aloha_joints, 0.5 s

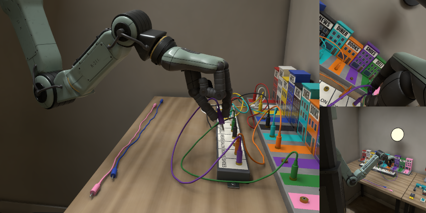R joints 64 17 110 13 -71 -16, 419 -542 140, 19 -29 -94, 65 -67 34, 0, tips 19 43 148, 22 68 151, 8 54 76, -13 52 67. Torso joints 541. Base. Camera 12 -1022 330, 46 84 -28, 88 -48 -1
[1.114, 0.301, 1.916, 0.225, -1.240, -0.283, 0.00, 0.019, 0.043, 0.148, 0.022, 0.068, 0.151, 0.008, 0.054, 0.076, -0.013, 0.052, 0.067, 0.541, 0.000, 0.000, 0.000]

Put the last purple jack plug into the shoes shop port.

[1.086, 0.503, 1.642, 0.171, -1.274, 0.230, 0.00, 0.021, 0.059, 0.144, 0.024, 0.051, 0.145, 0.008, 0.054, 0.076, -0.013, 0.052, 0.067, 0.541, 0.000, 0.000, 0.000]
